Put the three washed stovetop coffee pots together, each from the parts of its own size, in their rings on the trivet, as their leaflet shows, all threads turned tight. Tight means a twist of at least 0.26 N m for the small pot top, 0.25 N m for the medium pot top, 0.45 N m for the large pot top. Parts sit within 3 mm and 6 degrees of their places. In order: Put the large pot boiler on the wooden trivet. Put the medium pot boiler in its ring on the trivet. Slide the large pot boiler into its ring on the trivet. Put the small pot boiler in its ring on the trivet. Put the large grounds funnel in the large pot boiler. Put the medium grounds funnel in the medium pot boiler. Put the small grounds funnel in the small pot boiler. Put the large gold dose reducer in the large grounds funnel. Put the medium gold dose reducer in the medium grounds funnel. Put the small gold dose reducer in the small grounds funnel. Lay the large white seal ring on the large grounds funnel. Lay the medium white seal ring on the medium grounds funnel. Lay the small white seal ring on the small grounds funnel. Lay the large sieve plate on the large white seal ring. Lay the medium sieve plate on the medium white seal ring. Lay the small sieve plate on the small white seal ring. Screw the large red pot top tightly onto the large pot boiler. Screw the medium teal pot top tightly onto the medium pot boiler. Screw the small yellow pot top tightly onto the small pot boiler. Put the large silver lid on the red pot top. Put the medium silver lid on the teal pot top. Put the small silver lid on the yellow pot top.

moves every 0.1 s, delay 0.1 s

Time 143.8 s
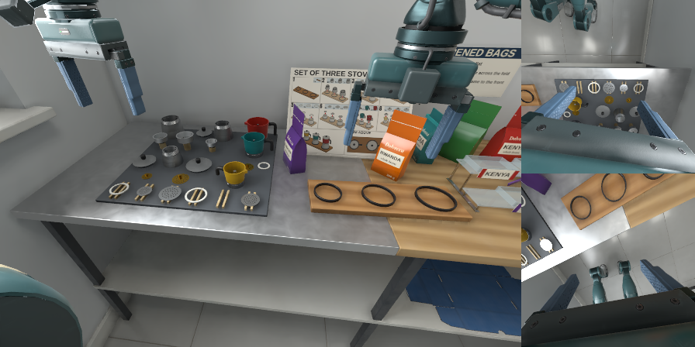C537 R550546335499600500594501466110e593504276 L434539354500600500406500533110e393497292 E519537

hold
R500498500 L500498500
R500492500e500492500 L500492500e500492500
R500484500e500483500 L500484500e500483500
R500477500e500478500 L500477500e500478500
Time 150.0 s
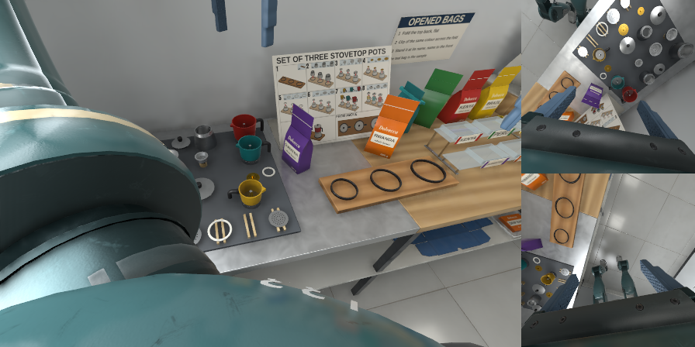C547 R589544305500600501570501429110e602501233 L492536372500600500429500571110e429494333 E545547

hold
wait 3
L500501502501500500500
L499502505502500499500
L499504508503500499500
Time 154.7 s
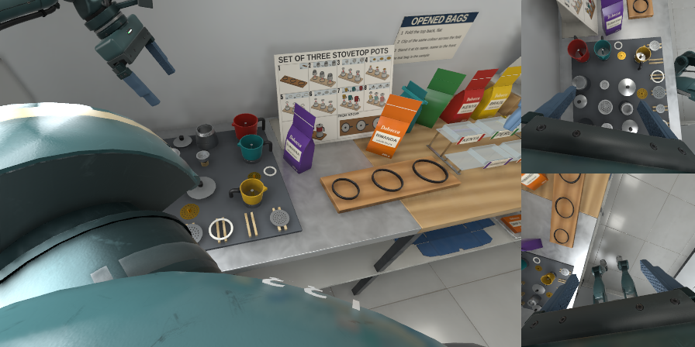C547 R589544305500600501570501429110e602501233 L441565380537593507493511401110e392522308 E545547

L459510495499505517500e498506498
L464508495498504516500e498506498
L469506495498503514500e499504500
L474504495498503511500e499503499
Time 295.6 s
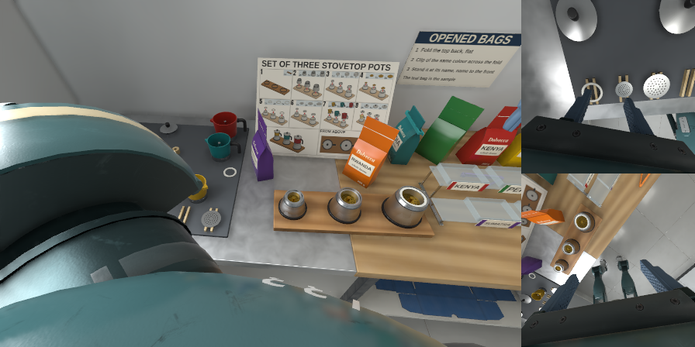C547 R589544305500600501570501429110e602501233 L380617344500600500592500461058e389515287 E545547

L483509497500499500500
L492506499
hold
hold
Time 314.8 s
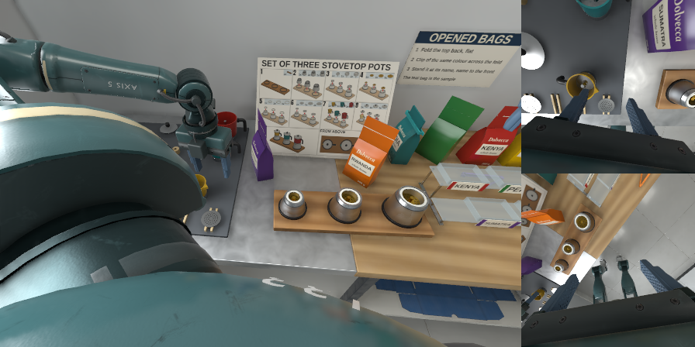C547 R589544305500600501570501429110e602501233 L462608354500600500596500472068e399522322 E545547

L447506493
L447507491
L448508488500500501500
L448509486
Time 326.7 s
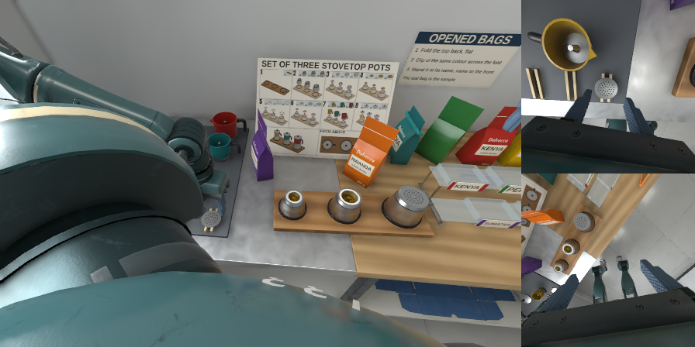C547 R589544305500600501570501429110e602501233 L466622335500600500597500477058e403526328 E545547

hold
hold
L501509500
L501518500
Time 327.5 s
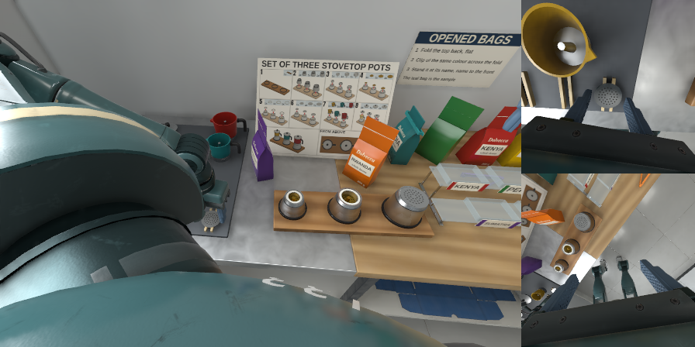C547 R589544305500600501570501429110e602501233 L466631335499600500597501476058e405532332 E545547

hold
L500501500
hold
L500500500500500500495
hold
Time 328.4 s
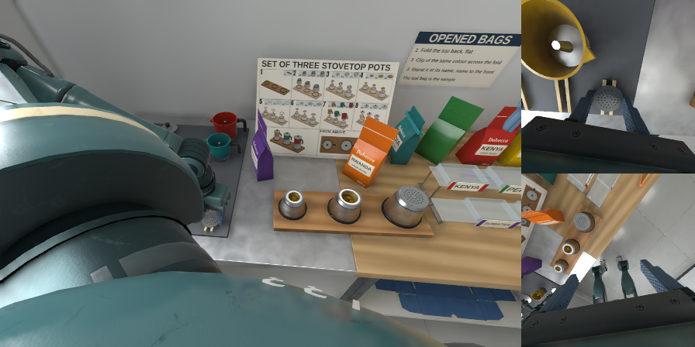C547 R589544305500600501570501429110e602501233 L466632335499600500597501477050e405532332 E545547

L500500500500500500495
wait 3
L504492500
L510484501
L524479502
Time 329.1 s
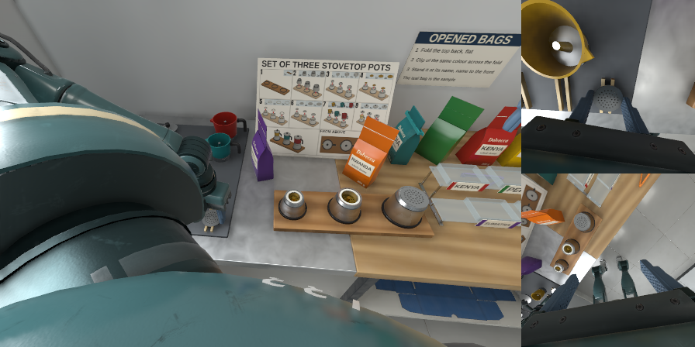C547 R589544305500600501570501429110e602501233 L467630335499600500597501477049e405532332 E545547

L537478503500501500500
L546478504500502500500
L549480504500502500500
L550483504
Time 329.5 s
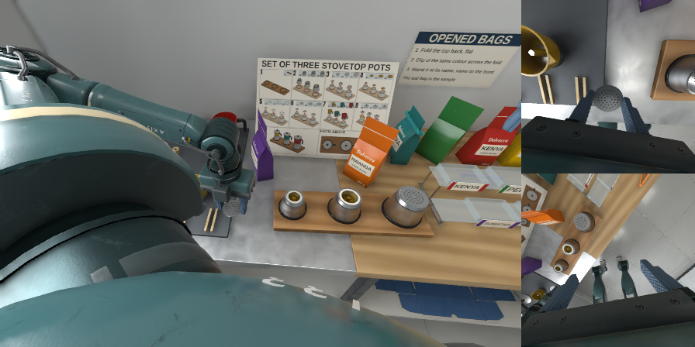C547 R589544305500600501570501429110e602501233 L485619337499600500597501474049e413545340 E545547

L551485503500502499500e543536523
L552486504e548531521
L552487504500502500500e552525519
L552488504
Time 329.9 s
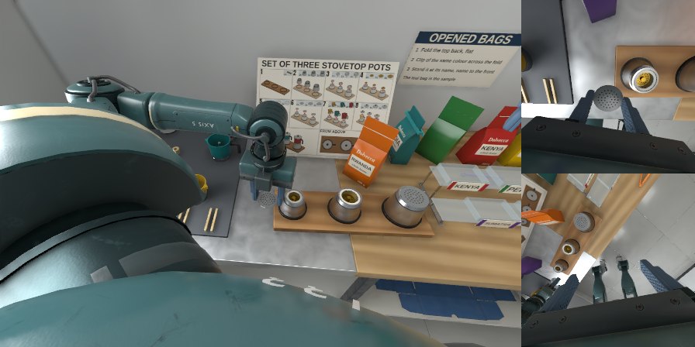C547 R589544305500600501570501429110e602501233 L505614339500600500596500472049e428556347 E545547

L552490504501502500500
L552491504
L553492504500502499500
L553494504500502499500
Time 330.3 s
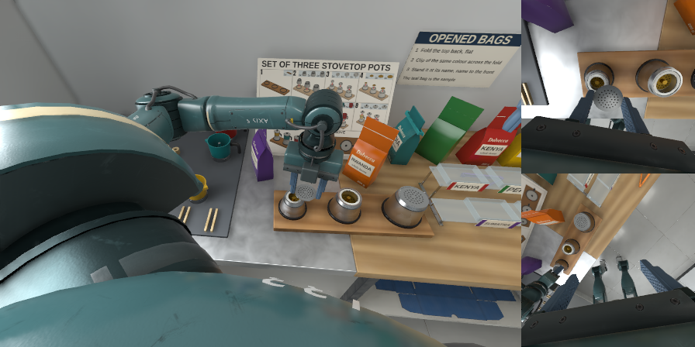C547 R589544305500600501570501429110e602501233 L527610341499600500595501470049e452564352 E545547

L552496504
L546500504501502499500
L537504504
L524509502
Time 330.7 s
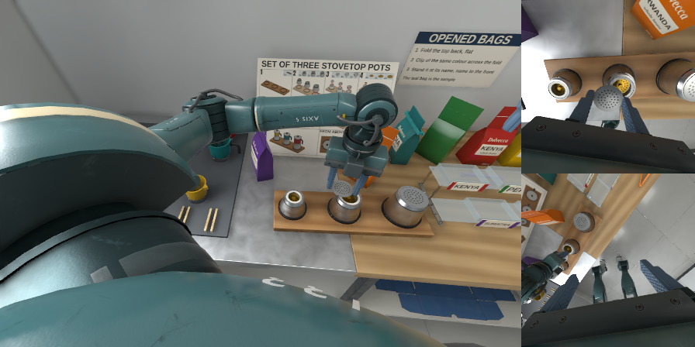C547 R589544305500600501570501429110e602501233 L550609342499600500594500467049e476566351 E545547

L513511502
L504508501500500500500
hold
hold
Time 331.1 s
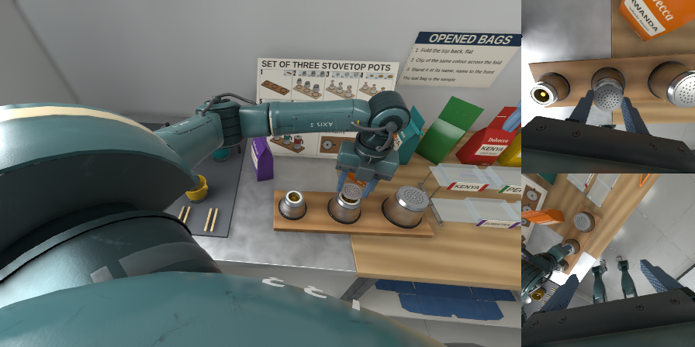C547 R589544305500600501570501429110e602501233 L553612343500600500594500467049e479567350 E545547

L500500500
L500501500
L501505500
L501510499
L501510499
L500507500
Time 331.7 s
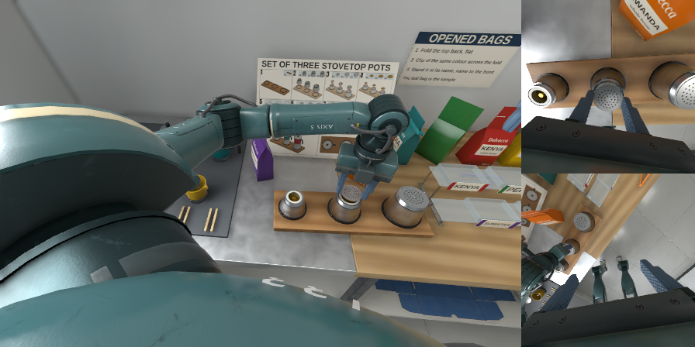C547 R589544305500600501570501429110e602501233 L553615343500600500594500467049e480568350 E545547

hold
L500501500500500500510
L500500500500500500504
hold
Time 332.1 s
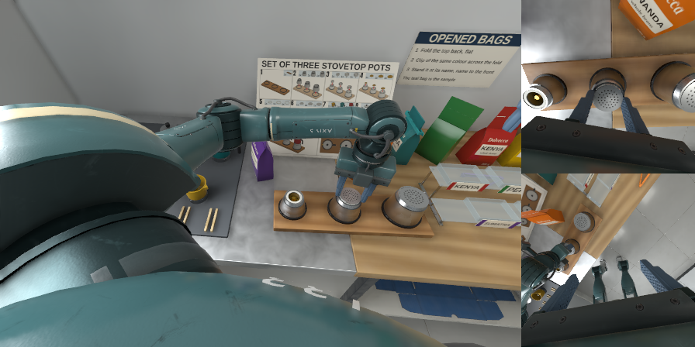C547 R589544305500600501570501429110e602501233 L553616342500600500594500467056e479568350 E545547

L499500501
hold
L498500500
L498500500
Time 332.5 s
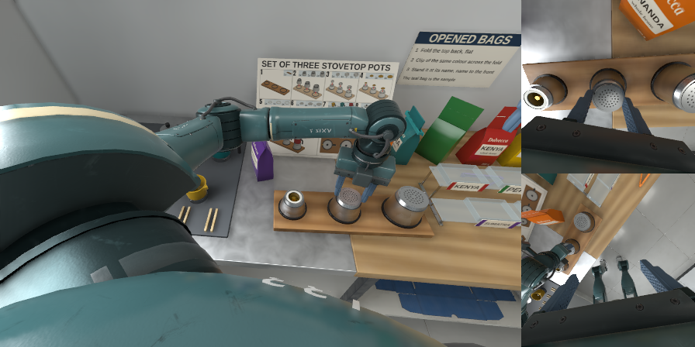C547 R589544305500600501570501429110e602501233 L553616343500600500594500467053e479568350 E545547

hold
hold
L496493501
L488486503
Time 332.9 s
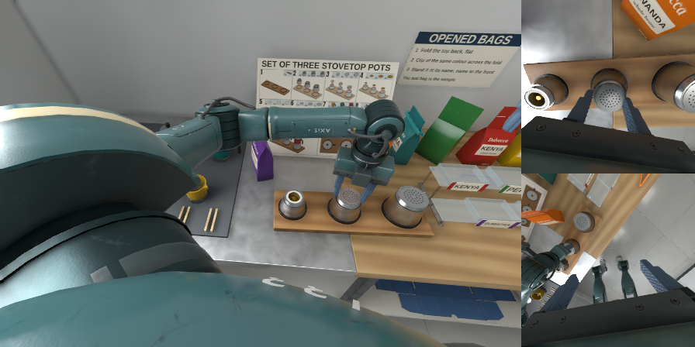C547 R589544305500600501570501429110e602501233 L553616343500600500594500467053e478568350 E545547

L473485508500499500500
L459489512500498500500
L450493513500498500500
L447495512500498500495
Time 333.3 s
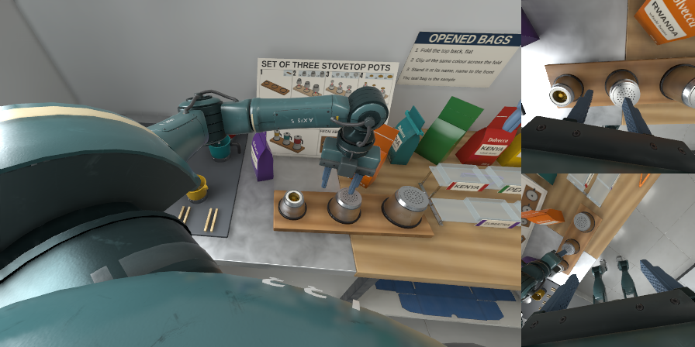C547 R589544305500600501570501429110e602501233 L542611346500600500595500468053e468566352 E545547

L447497511499498500500
L447498511499498500500
L446499510500498501500
L446500508500498501500
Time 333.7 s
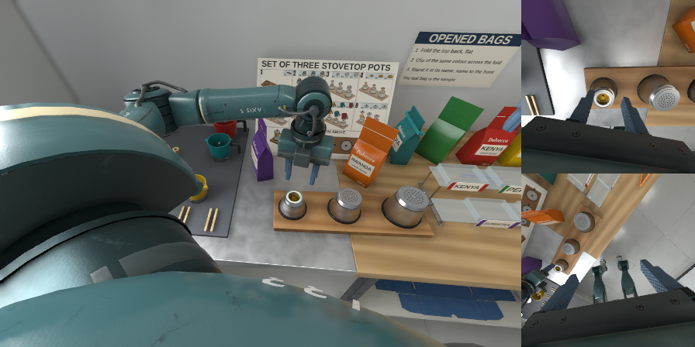C547 R589544305500600501570501429110e602501233 L519609351501600500596499471048e444561352 E545547

L446500507500498500500
L445501506500498500500
L446501505
L446501504500498500500
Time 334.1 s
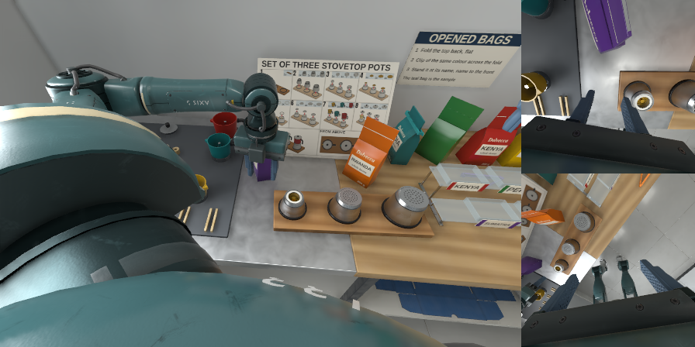C547 R589544305500600501570501429110e602501233 L496609354500600500597500474048e421550345 E545547

L445502502
L445502501500498501500
L445503500500498501500e473461464
L445503499500498500500e479465463
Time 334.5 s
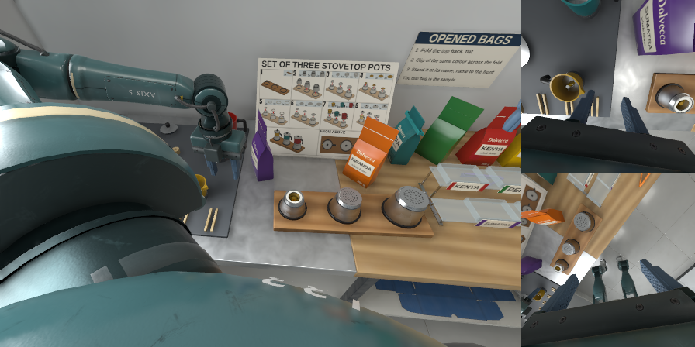C547 R589544305500600501570501429110e602501233 L473610355500600500597500476048e405532331 E545547

L445503498500498500500e483466463
L445503496500498500500e488470465
L445504495500498501500e490474466
L445504494500498501500e492479468
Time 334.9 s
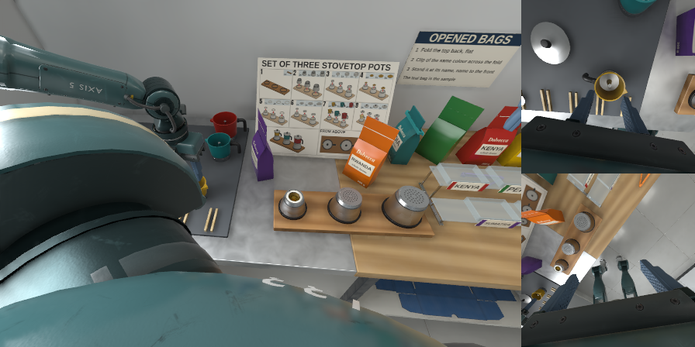C547 R589544305500600501570501429110e602501233 L446611353500600500598500480048e396514312 E545547

L446505492500498500500
L446506492500498500500
L446506491500498501500
L446507489500498501500
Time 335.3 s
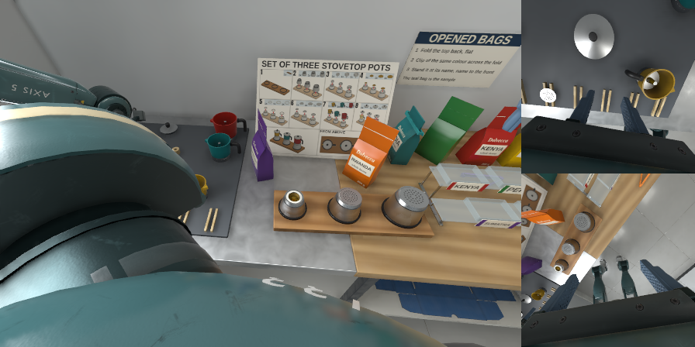C547 R589544305500600501570501429110e602501233 L426613350501600500598499482048e394509303 E545547

L447508488500498501500e494500477
L448509487500498501500
L455510488500498500500
L462511489
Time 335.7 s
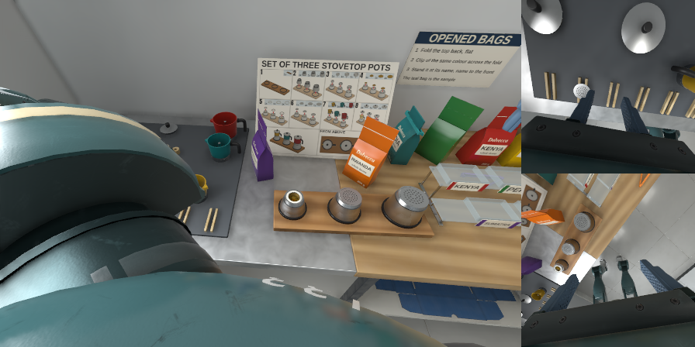C547 R589544305500600501570501429110e602501233 L403616345500600500599500485048e392509293 E545547

L473511492500499501500
L484510496
L493507498
hold
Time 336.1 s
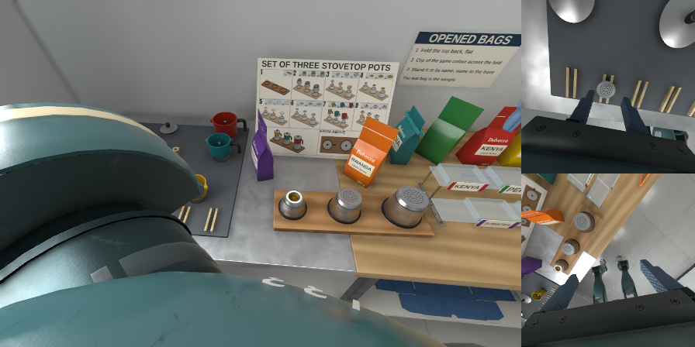C547 R589544305500600501570501429110e602501233 L391621342500600500599500487048e390511290 E545547

hold
hold
L500508500
L500516500
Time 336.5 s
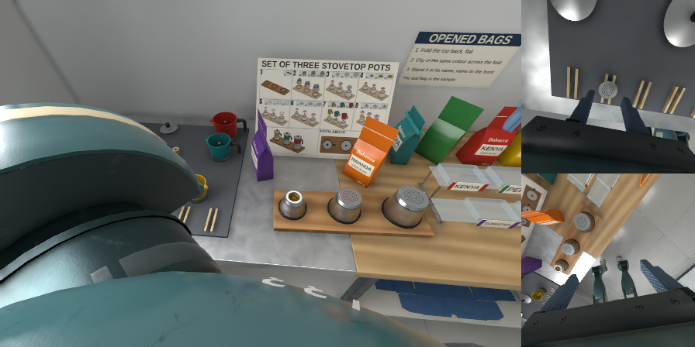C547 R589544305500600501570501429110e602501233 L391622341500600500599500487048e390511290 E545547

L500519501e497513508
L501517501e498511508
L500513500
L500509499
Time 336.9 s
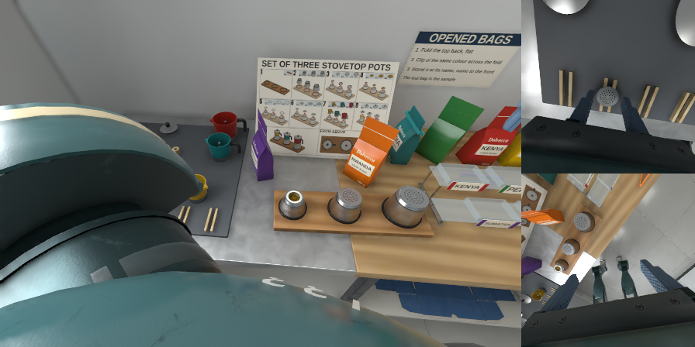C547 R589544305500600501570501429110e602501233 L391630341500600500599500487048e389516295 E545547

hold
L500501500
hold
L500500500500500500495
hold
